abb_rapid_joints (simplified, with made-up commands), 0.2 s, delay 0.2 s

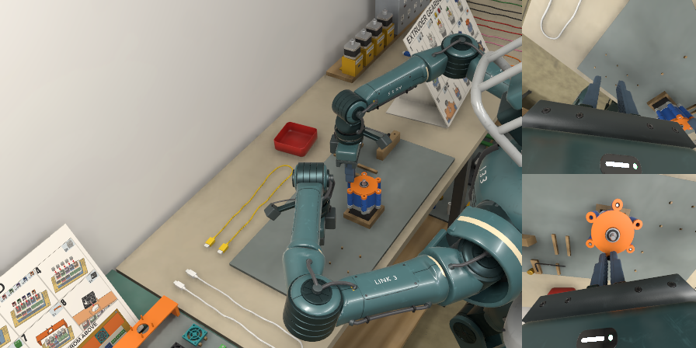R joints 101 9 -97 83 -78 86 47, 460 21 127, -1 0 -100, -43 90 0, 7. L joints 116 65 -108 122 -78 89 -90, 376 265 144, 0 0 -100, 57 -82 0, 29. Torso joints 379. Base. Camera -209 940 1193, 54 -50 -68, -74 -66 -10
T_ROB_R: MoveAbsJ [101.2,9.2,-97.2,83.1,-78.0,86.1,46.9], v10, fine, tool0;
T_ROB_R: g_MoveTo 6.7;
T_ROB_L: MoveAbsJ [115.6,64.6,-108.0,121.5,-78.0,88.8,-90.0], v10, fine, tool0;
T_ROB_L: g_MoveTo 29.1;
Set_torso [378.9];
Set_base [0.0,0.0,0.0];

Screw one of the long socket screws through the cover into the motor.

T_ROB_R: MoveAbsJ [103.6,8.7,-100.3,83.1,-75.6,83.9,103.2], v80, fine, tool0;
T_ROB_R: g_MoveTo 0.1;
